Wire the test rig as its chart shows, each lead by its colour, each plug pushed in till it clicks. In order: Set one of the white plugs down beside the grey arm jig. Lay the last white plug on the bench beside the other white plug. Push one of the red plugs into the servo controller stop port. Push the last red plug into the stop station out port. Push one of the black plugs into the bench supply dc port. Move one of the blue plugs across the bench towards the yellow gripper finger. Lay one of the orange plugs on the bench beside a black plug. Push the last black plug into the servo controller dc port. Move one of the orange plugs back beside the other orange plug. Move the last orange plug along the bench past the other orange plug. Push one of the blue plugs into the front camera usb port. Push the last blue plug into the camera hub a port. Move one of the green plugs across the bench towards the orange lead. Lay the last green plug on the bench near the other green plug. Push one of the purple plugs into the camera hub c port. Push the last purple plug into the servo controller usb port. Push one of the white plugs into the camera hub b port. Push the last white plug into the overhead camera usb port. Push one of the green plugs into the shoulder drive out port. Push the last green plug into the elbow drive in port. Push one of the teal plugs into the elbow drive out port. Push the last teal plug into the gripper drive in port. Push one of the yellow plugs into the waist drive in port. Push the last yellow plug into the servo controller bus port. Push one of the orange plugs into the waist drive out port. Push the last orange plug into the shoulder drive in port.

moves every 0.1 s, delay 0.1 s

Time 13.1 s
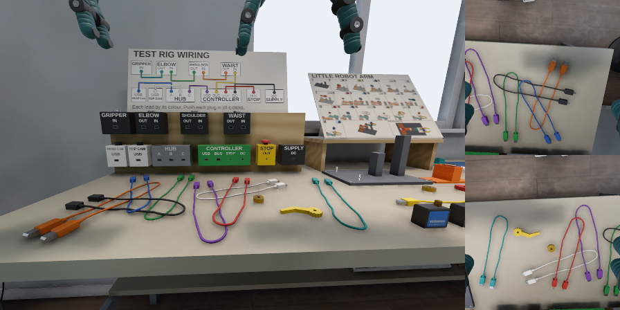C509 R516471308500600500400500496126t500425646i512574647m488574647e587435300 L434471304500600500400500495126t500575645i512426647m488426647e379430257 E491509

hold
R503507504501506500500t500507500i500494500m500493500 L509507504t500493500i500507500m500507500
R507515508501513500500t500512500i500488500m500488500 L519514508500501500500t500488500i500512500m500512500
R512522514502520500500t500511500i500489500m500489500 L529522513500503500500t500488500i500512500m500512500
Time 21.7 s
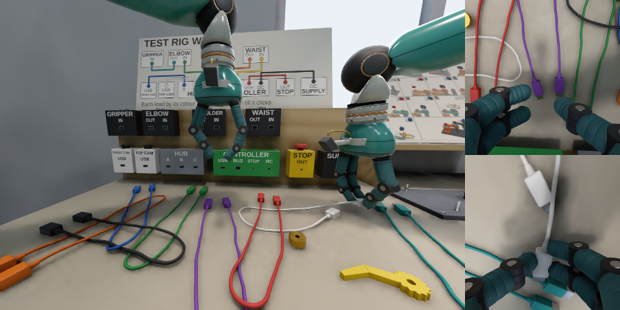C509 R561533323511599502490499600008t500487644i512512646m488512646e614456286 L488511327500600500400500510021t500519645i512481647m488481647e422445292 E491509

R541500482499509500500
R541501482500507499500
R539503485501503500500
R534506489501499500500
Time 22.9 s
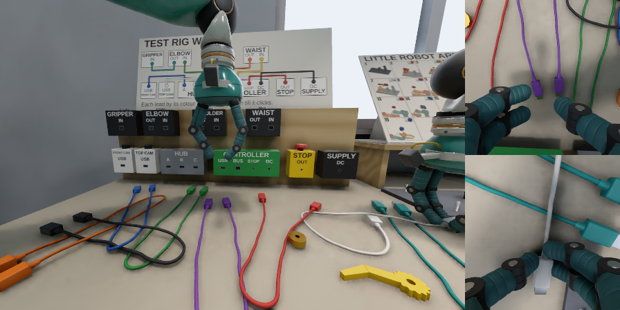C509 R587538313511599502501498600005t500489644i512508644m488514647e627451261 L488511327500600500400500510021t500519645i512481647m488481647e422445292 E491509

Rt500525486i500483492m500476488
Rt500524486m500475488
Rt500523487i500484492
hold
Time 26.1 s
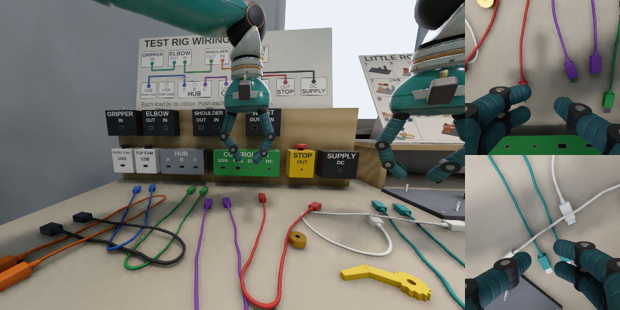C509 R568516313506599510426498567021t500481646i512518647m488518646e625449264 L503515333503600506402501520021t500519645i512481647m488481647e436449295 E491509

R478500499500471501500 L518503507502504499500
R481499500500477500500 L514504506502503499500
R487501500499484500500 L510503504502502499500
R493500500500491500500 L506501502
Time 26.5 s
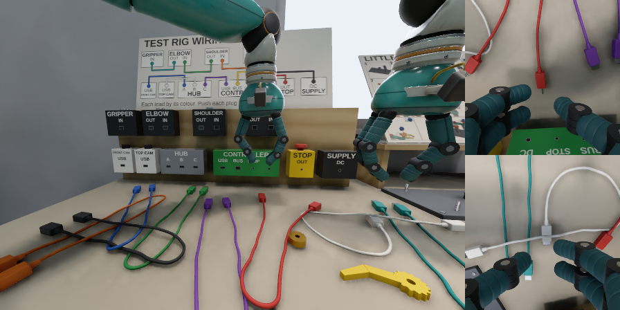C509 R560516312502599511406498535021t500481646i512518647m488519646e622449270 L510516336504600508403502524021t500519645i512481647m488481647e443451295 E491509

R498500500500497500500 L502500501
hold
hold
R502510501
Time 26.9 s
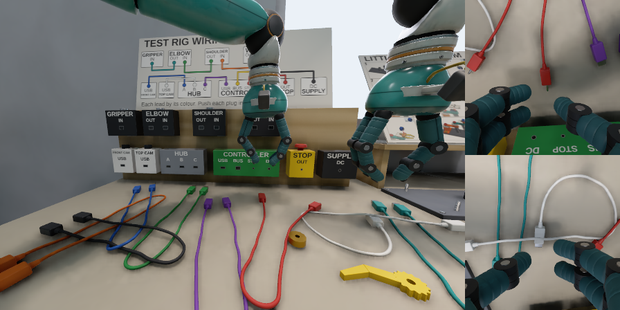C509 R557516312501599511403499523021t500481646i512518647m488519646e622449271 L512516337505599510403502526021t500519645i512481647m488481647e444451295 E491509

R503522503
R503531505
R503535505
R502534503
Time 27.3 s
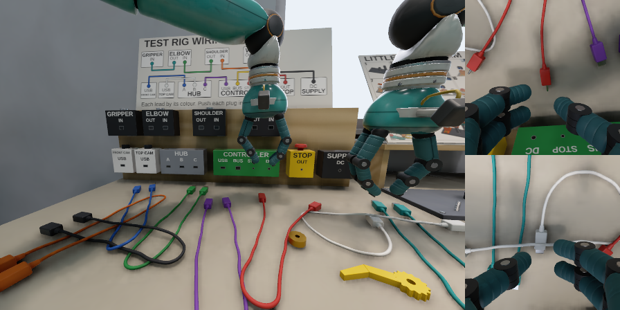C509 R558525314501599511403499524021t500481646i512518647m488519646e621451273 L512516337505599510403502526021t500519645i512481647m488481647e444451295 E491509

R501530501
R501521500
R500512499
R500506499
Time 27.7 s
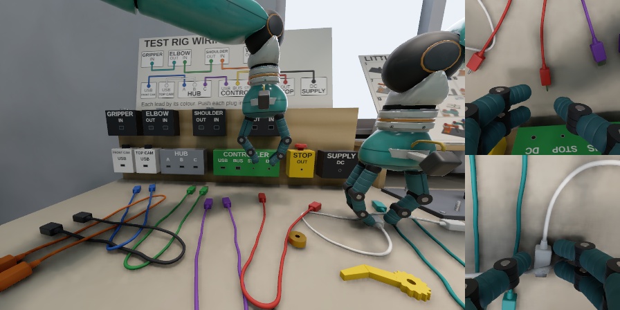C509 R559537315501599511403499524020t500481646i512518647m488518646e621455276 L512516337505599510403502525021t500519645i512481647m488481647e444451295 E491509

hold
Rm500501501
hold
hold
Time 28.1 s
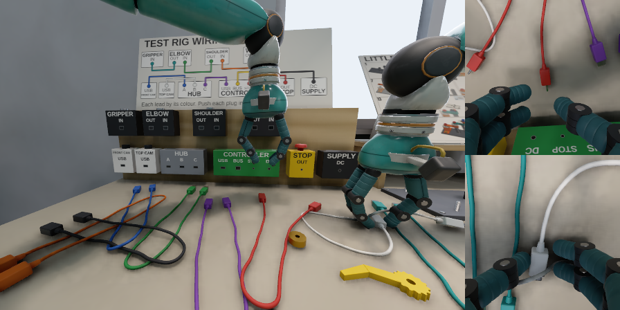C509 R559538315501599511403498524020t500480646i512518646m488518646e621455276 L512516337505599510403502525021t500519645i512481647m488481647e444451295 E491509

Rm500502502
Ri500497501m500498501
Ri500496501m500497501
Rm500496501
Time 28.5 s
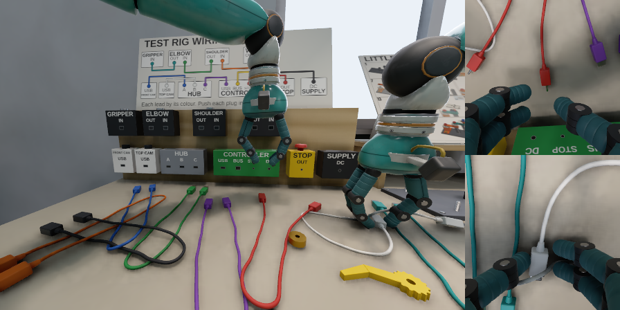C509 R558538315501599511403498524020t500480646i512518646m488517646e621455276 L512516337505599510403502525021t500519645i512481647m488481647e444451295 E491509

Ri500495500m500495500
Ri500494500m500495500
Ri500497500m500497500
Rt500512496i500492497m500491497
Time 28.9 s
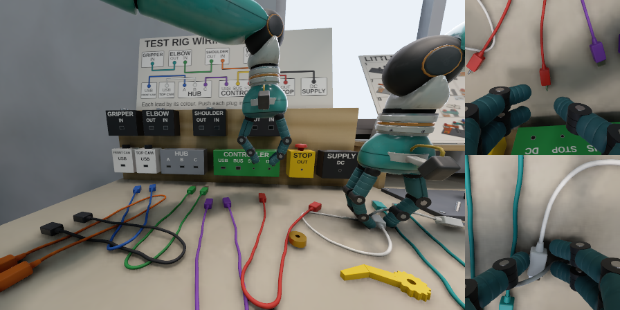C509 R558538315500599512403498524018t500480646i512514647m488515647e621455276 L512516337505599510403502526021t500519645i512481647m488481647e444451295 E491509

Rt500523490i500485493m500482493
Rt500530484i500479489m500476488
R502503499499501500500t500527486m500477489
R502502499t500524487
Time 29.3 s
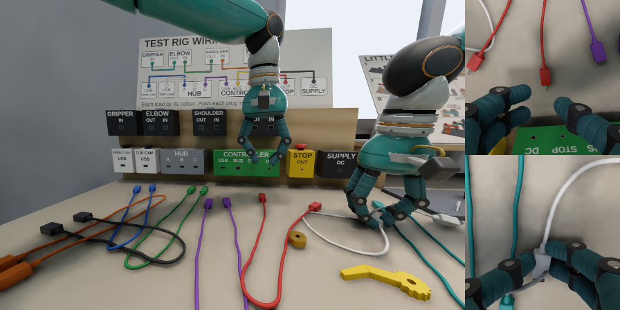C509 R558538315500599512403498524008t500486644i512510646m488513646e621455276 L512516337505599510403502526021t500519645i512481647m488481647e444451295 E491509

R503497498499504499500
R503492497499507499500
R503491496500511499500t500521489i500482492m500479491
R504494494500514499500t500516493i500487494m500484493
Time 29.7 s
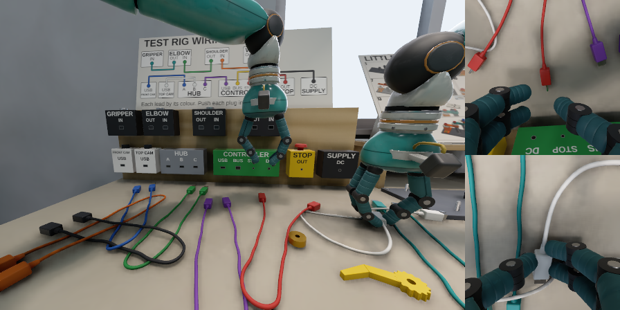C509 R559536314501599511404498529007t500487643i512510645m488512646e621454275 L512516337505599510403502525021t500519645i512481647m488481647e444451295 E491509

R504497493500516499500
R505499494499518499500m500484493
R506500494499518499500
R507500494500517500500
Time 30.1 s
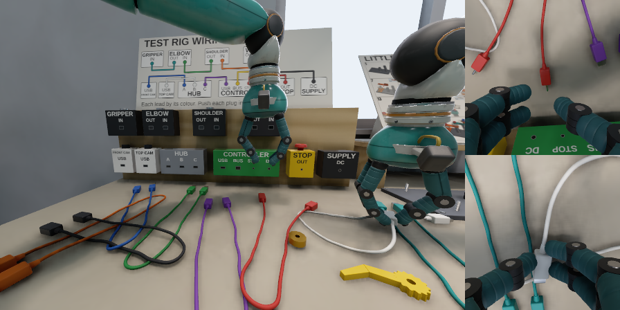C509 R561535311505599509414500552008t500487644i512510646m488512646e622454274 L512516337505599510403502525021t500519645i512481647m488481647e444451295 E491509

R508499494500517500500
R509499494500518499500
R511500494500518499500
R512500495500517500500
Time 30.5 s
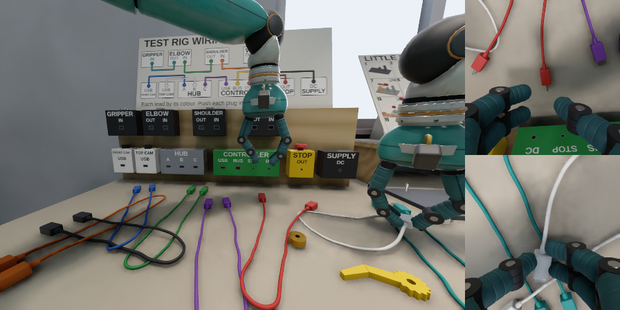C509 R565535308508599508431500573008t500487644i512510646m488512646e623453272 L512516337505599510403502525021t500519645i512481647m488481647e444451295 E491509

R512500495500517500500
R512499496500517500500
R513499496500517500500
R514500496500517500500
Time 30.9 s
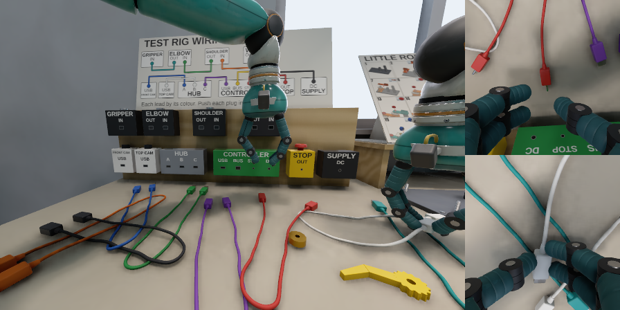C509 R570534306510599505453500588008t500487644i512510646m488512646e625452267 L512516337505599510403502525021t500519645i512481647m488481647e444451295 E491509

R515500495500516500500
R517500495500516500500
R521500496501516500500
R523502497501514500500
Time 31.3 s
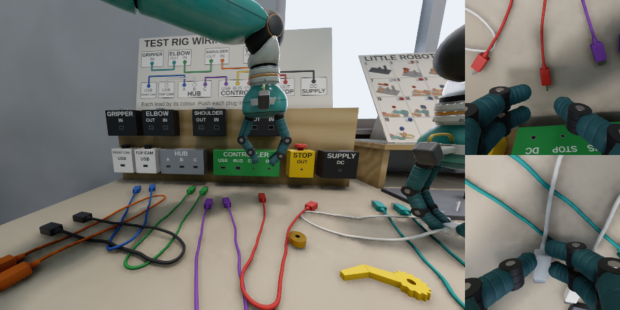C509 R576534304510599503473500596008t500487644i512510646m488512646e627451261 L512516337505599510403502525021t500519645i512481647m488481647e444451295 E491509

R518508498501510500500
R509513499501505500500
R504509499
hold
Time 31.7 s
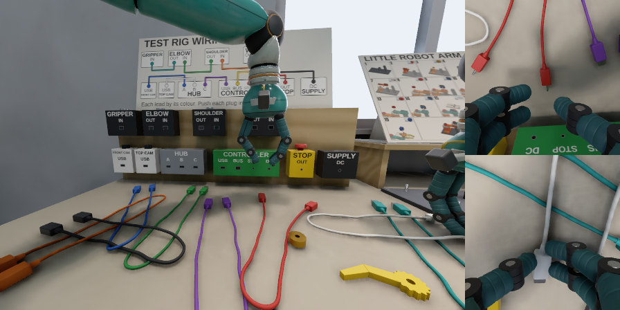C509 R584537303511599503492498600008t500487644i512510646m488512646e628449255 L512516337505599510403502525021t500519645i512481647m488481647e444451295 E491509

R500501500t500518492i500486494m500483493
Rt500517492m500484493
Ri500487494
Rt500512495i500492496m500489495
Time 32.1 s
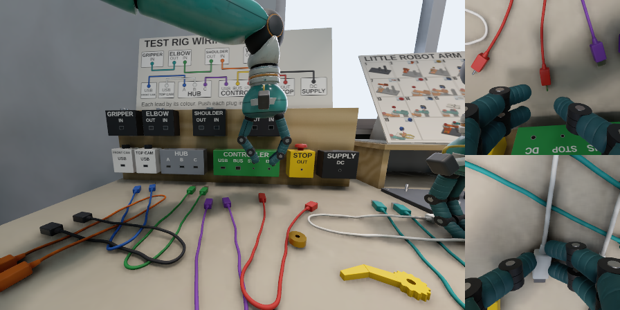C509 R585538303511599503492498600008t500486644i512510645m488512646e628449255 L512516337505599510403502525021t500519645i512481647m488481647e444451295 E491509

Rt500502500i500501500m500499499
Rt500495501i500508501m500506500
Rt500494501i500508501m500506500
Rt500494501i500509501m500506500
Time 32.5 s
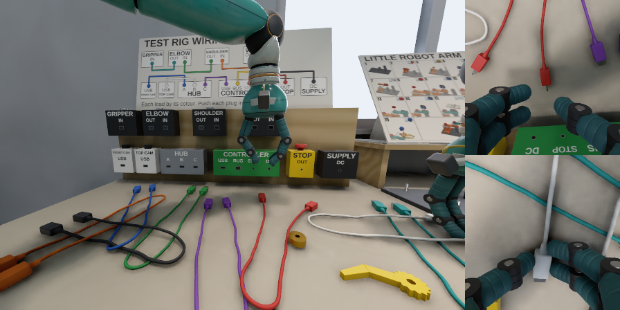C509 R585538303511599503492498600013t500484645i512513645m488515646e628449255 L512516337505599510403502525021t500519645i512481647m488481647e444451295 E491509

Ri500508502m500503501
Rt500497501
R500499500i500505502
R498489501t500498501
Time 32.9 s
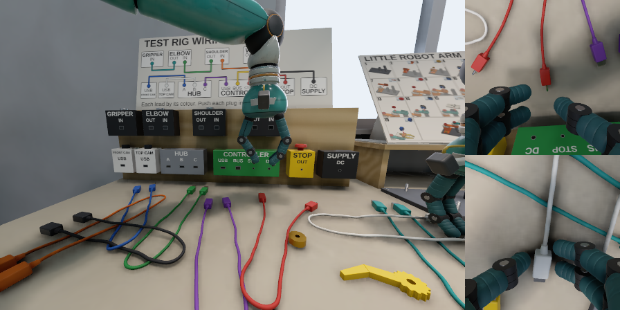C509 R585538303511599503492498600022t500480645i512518646m488519647e628449255 L512516337505599510403502526021t500519645i512481647m488481647e444451295 E491509

R495476503500498500500t500501500i500504501
R488462506500494500500i500499500
R481456509500490500500i500497499 L500500501500499500500
R473463512500486500500
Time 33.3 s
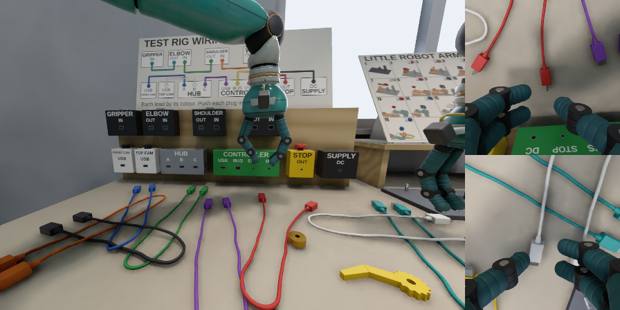C509 R582528304511599504488498599024t500479646i512522648m488519647e628448254 L512516337505599510403502526021t500519645i512481647m488481647e444451295 E491509

R467475515499483500500 L500500501500499500500
R464487517499482500500 L500500502500498500500
R464496517500482500500i500499500e482502540
R463500517500481500500 L500500501500499500500
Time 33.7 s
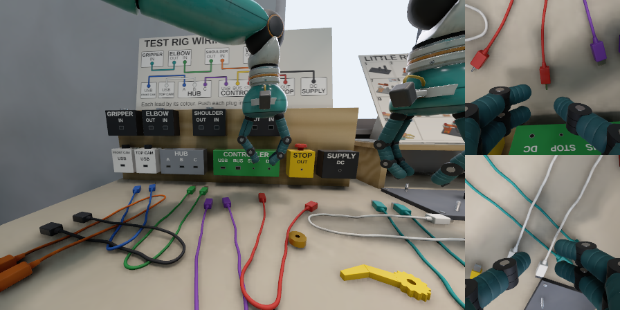C509 R566516311509599506461498592022t500480646i512519647m488519647e624450266 L512516338505599510403502523021t500519645i512481647m488481647e445451295 E491509

R463500518500481500500 L500500501500498500500
R464501517500481500500 L500500502
R466500516501482500500 L500500502500499500500
R472500512501485501500 L501500501500499500500
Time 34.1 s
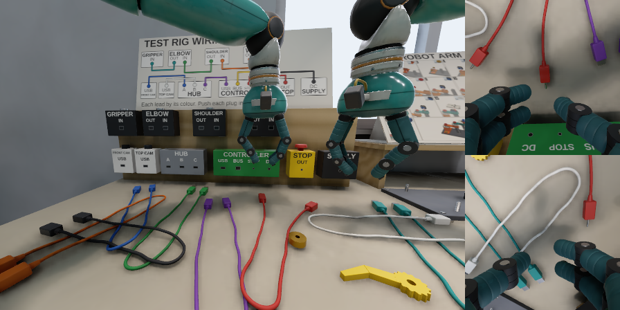C509 R550516319508599508436499577022t500480646i512519647m488519647e615451283 L512516338504599510402502521021t500519645i512481647m488481647e445451295 E491509

R479500509500490501500
R489500505500495500500
hold
L500500500
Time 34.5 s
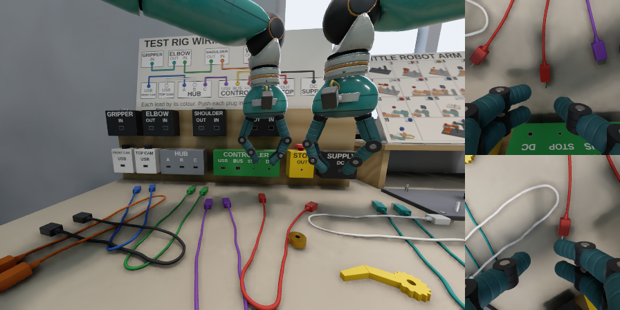C509 R543516322507599509427499568022t500480646i512519647m488519647e608452291 L513516338504599510402502520021t500519645i512481647m488481647e446451295 E491509

hold
L500502500
L500511500
L500522500
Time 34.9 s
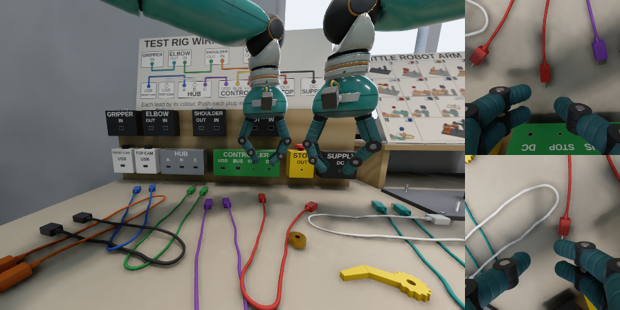C509 R543516322506599509427498568022t500480646i512519647m488519647e608452291 L513517338504599510402502520021t500519645i512481647m488481647e446452295 E491509

L500532501
L500537501e503517503
Re501498499 L500535501
R500500500 L500530500
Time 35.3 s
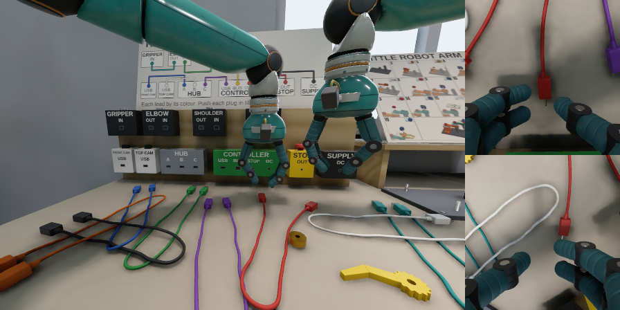C509 R543516322506599509427498568022t500480646i512519647m488519647e608452291 L512531339504599510402502520021t500519645i512481647m488481647e446458296 E491509

L500521500
L500513500
L500505500
hold
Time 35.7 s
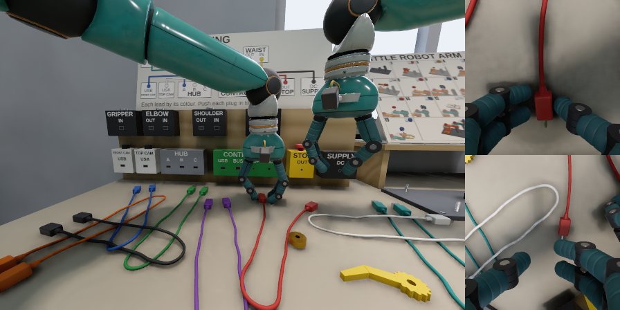C509 R543516322506599509427498568022t500480646i512519647m488519647e608452291 L513539339504599510402502521021t500520645i512482646m488481647e447464297 E491509

hold
Lt500495500i500504500m500505500
hold
Li500505500m500505500
Lt500495500i500505500m500505500
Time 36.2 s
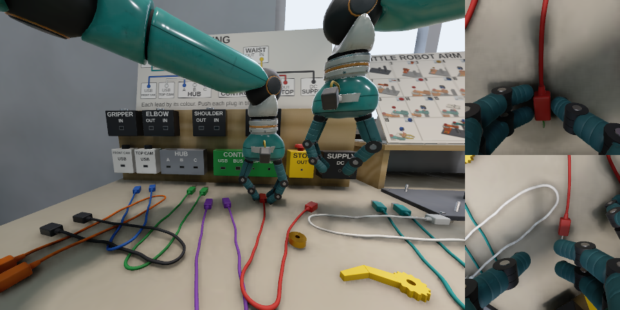C509 R543516322506599509427498568022t500480646i512519647m488519647e608452291 L513539339504599510402502520015t500516645i512484646m488485647e447464297 E491509

L499502500t500500499i500505500m500502500
Lt500494498i500504499m500504499
Lt500483492i500512495m500512494
L499502500t500473486i500519491m500520490
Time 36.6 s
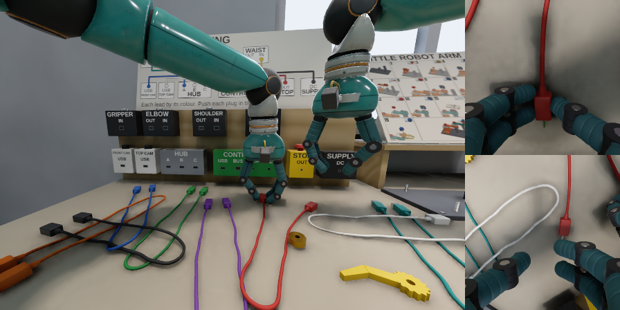C509 R543516322506599509427498568022t500480646i512519647m488519647e608452291 L513539339505599510402503521012t500515645i512485647m488486647e447464297 E491509

L499497500t500473484i500522489m500522489
L499490500t500473485i500522490
R496500504 L495483499t500476487i500520491m500520491
R488500509 L487482497t500482492i500515494m500516494
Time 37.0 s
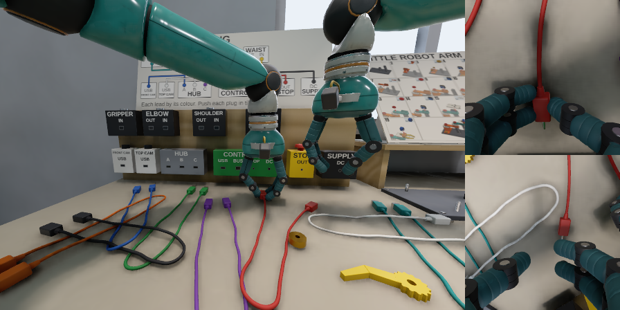C509 R543516323506599509427498568022t500480646i512519647m488519647e608452291 L512536339504599510402502520009t500513644i512486646m488487646e446463297 E491509

R483500512 L483487497
R484500512 L483494497m500516493
R490500509 L489499497
R496500504 L495500499
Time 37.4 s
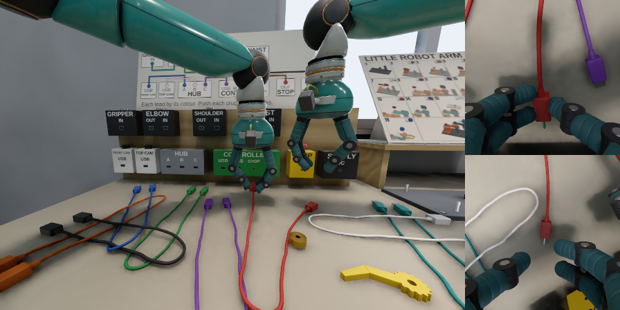C509 R536516327506599509427498568022t500480646i512519647m488519647e603453296 L506532337504599510402502520010t500513645i512486646m488487646e439459297 E491509

hold
L500500500
hold
R500506500
R501516500
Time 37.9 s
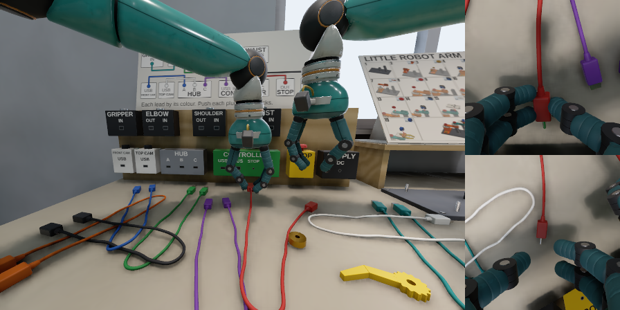C509 R536516328506599509427498568022t500480646i512519647m488519647e602453297 L505532337504599510402502520010t500513645i512486646m488487646e438459297 E491509

R501526499e500508502
R501534499e500510503
R501535500
R501532499500501500500
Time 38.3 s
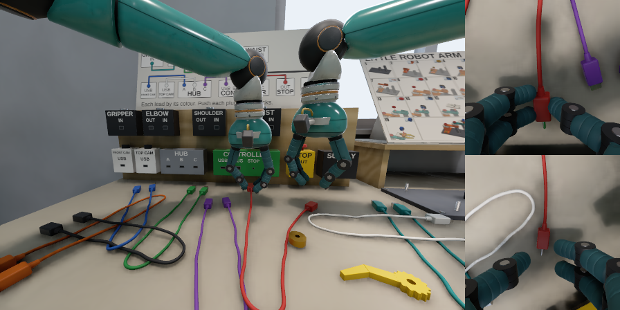C509 R536525328506599509427498568022t500480646i512519647m488519647e602456298 L505532337504599510402502520010t500513645i512486646m488487646e438459297 E491509

R500525499
R500516500
R500508500
R500503500
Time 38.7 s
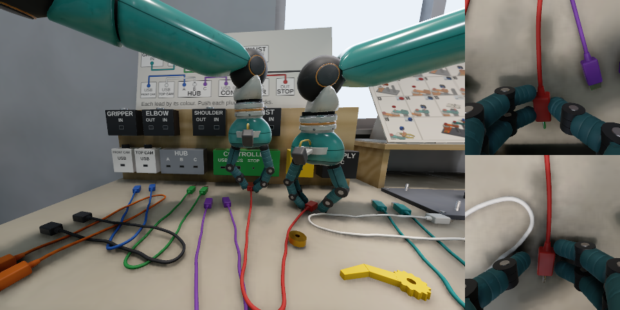C509 R536538328507599509428499569022t500480646i512518646m488519647e601461300 L505532337504599510402502520010t500513645i512486646m488487646e438458297 E491509

hold
hold
Rt500505500i500496501m500494500
hold
Rt500505500m500494500
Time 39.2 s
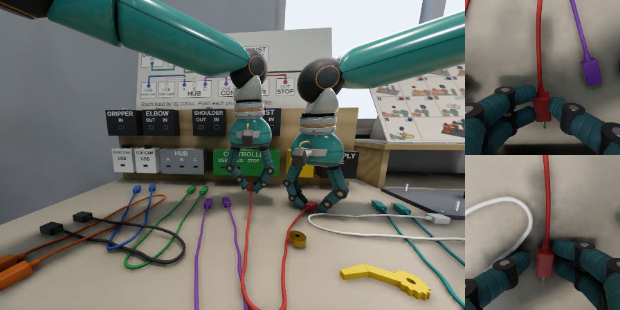C509 R536538328506599509428498569021t500480646i512518646m488518647e601462300 L505532337504599510402502520010t500513645i512486646m488487646e438458297 E491509

Rt500505500i500495500m500494499
Rt500501500i500495500m500498499
Ri500494500
Rt500506498i500496499m500495498
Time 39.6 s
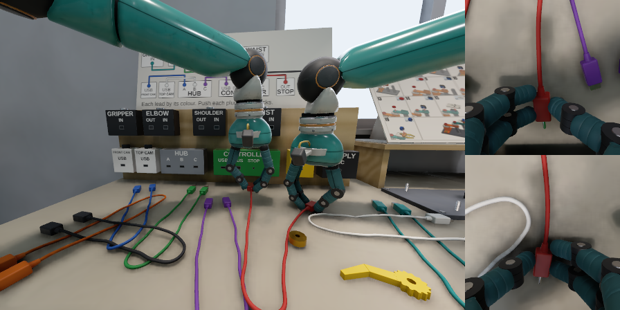C509 R536538328506599510428497569012t500485646i512515647m488514647e601461300 L505532337504599510402502520010t500513645i512486646m488487646e438458297 E491509

Rt500517493i500489496m500486495
Rt500527486i500482491m500479491
Rt500527484i500480490m500477489
R502497499t500526485i500481491 L500497500
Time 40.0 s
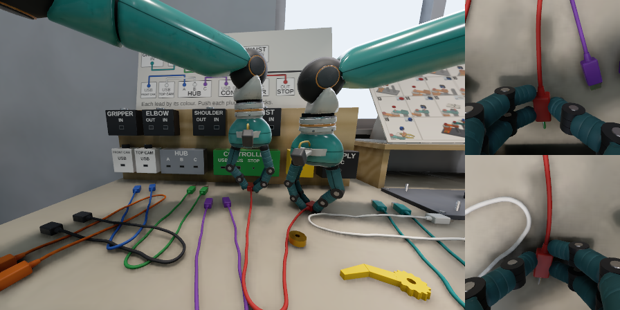C509 R536538328506599510428498569008t500487645i512513646m488513647e601462300 L505532337504599510402502520010t500513645i512486646m488487646e438458297 E491509

R502486499500498500500t500525486m500478490 L500492500e502491499
R501471501500496500500i500481491m500477489 L501485500e499488497
R501459501500494500500 L501480500
R501452502500491500500 L500480500500501499500
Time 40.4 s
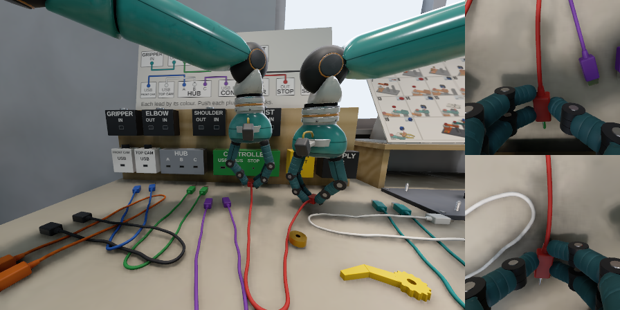C509 R537532328506599510426498567007t500488645i512512646m488513647e602459298 L505528337504599510402502520010t500513645i512486646m488487646e438456296 E491509

R503451502500489500500 L501480500
R503450503500487500500 L501482499500501499500
R503450503500486501500 L502485499500501499500
R503455503500485501500e503483491 L502490500
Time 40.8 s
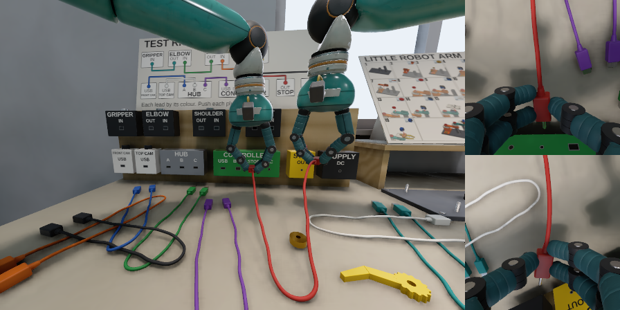C509 R538510329504599511416497554007t500488645i512512646m488513647e604451294 L505520337506599510402504522010t500513645i512486646m488487646e437452295 E491509

R504461503501483500500 L501495500500502499500
R504472503501483500500 L501499500
R503486504500483501500 L502501501500501499500
R504505507500483501500 L503504503499501499500
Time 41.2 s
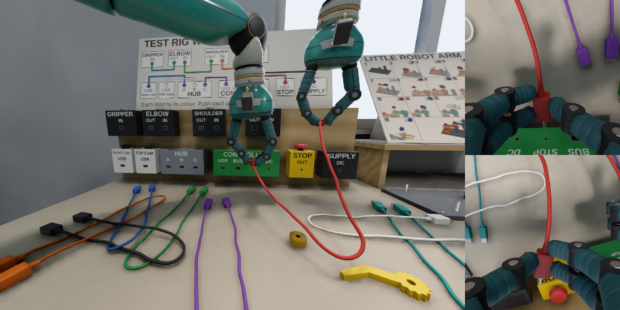C509 R539493330499599513405495531007t500488645i512512646m488513647e606445291 L506517337507599510403505524010t500513645i512486646m488487646e436451295 E491509

R505525511500483501500 L503508507500502499500
R504538515500484501500 L502511512
R504544517500487501500 L502512515500501499500
R504547518500489501500 L503512517e512508501
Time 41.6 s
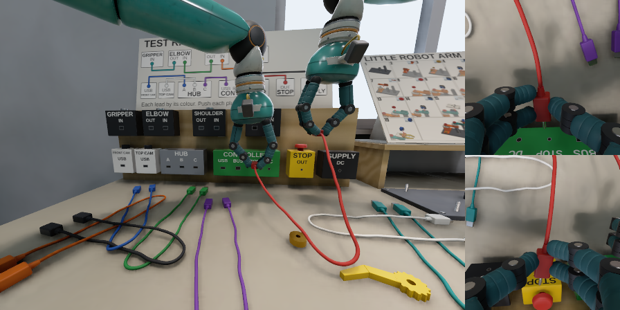C509 R540499334495599512401494509007t500488645i512512646m488513647e608450290 L507519339509599510404506526010t500513645i512486646m488487646e438454296 E491509

R503546519500491501500 L503512518
R502539516501494501500e497512506 L502510515
R502530511501497500500 L501508511
R501517507 L500504507
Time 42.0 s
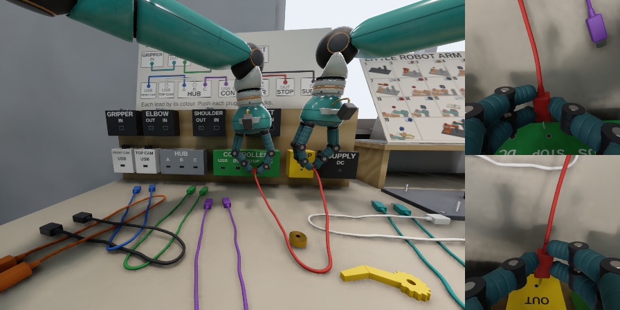C509 R542521342492599511401493492007t500488645i512512646m488513647e607457293 L508525347510599509404507526010t500513645i512486646m488487646e443458296 E491509

R501508503 L500502503
R500501501500500500500
R500500499
hold
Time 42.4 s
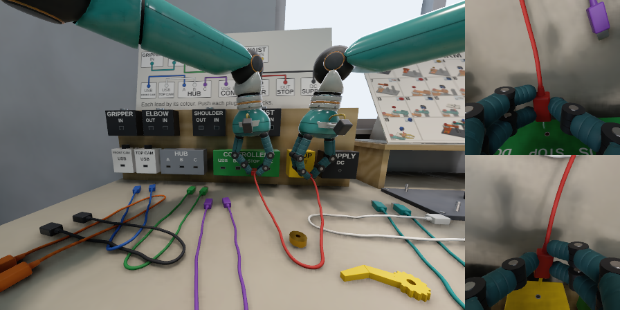C509 R542526344492599511401493491007t500488645i512512646m488513647e606458294 L508526349510599509404507526010t500513645i512486646m488487646e445460296 E491509

R500499501 L500500501
R500498504500499501500 L501500504499499500500
R500498505 L501500504498498500500
R501499505499499500500
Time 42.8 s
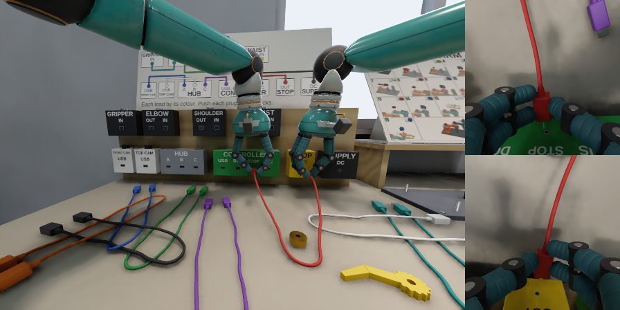C509 R542525345491599511401492490007t500488645i512512646m488513647e606458294 L509526350509599508403507525010t500513645i512486646m488487646e446460296 E491509

R501499505 L501500501
R500499505 L500500504
R500499506 L500500505
R500500506 L501500505
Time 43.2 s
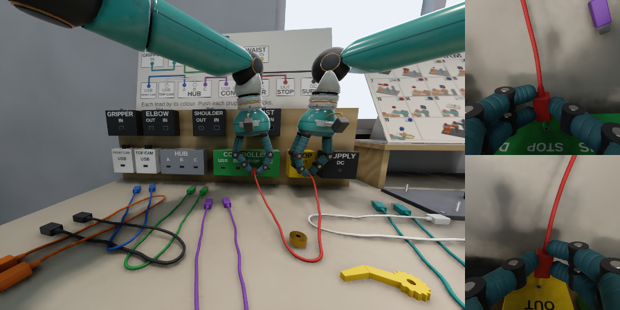C509 R543525347491599510401492490007t500488645i512512646m488513647e606459295 L509526351509599508403507525010t500513645i512486646m488487646e448461296 E491509

R500500505 L501500506
R501500506 L501500506t500479490i500518492m500518492
R501500507 L501501507t500477488i500520491m500520490
R500500508 L501501508t500474486i500522490m500522489
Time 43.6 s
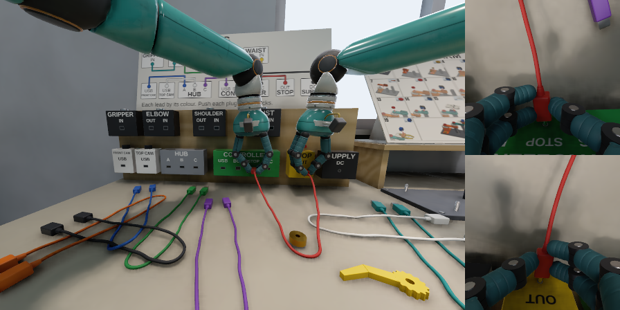C509 R543525349491599509401492490007t500488645i512512646m488513647e605459296 L509526353509599508403507524009t500514645i512486646m488488646e450462296 E491509

R500501508 L502500508
R501500509 L501500509501500500500
R501501510 L501501511
R501501512 L501501513
